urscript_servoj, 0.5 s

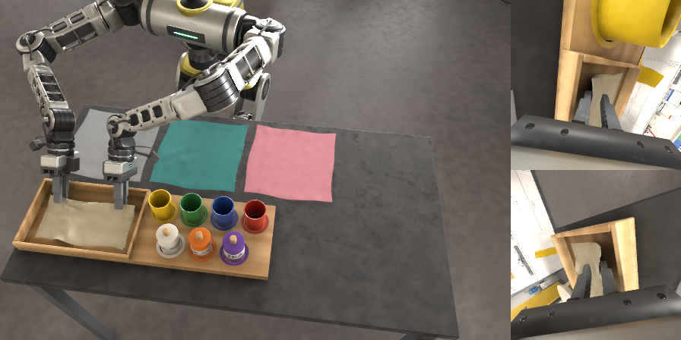R joints 76 44 -85 97 46 -53 -40, 606 -167 37, 69 17 -70, -68 -17 -71, 18. L joints 104 -1 -122 84 62 -69 21, 564 -5 35, 68 17 -72, 69 17 70, 18. Torso joints 304. Base. Camera 952 533 1003, -53 -20 -82, -36 93 0
servoj([1.3252, 0.7755, -1.4781, 1.6869, 0.8068, -0.9293, -0.6917]) # right
rq_move(214) # right
servoj([1.8232, -0.0157, -2.1380, 1.4685, 1.0779, -1.2019, 0.3710]) # left
rq_move(213) # left
set_torso([0.304])
set_base([0.000, 0.000, 0.0000])

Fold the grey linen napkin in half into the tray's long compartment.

servoj([1.3610, 0.8300, -1.4633, 1.7899, 0.8394, -0.9958, -0.6790]) # right
servoj([1.8971, -0.0101, -2.1273, 1.5611, 1.1119, -1.2342, 0.4197]) # left
set_torso([0.303])
set_base([0.000, 0.000, -0.0001])
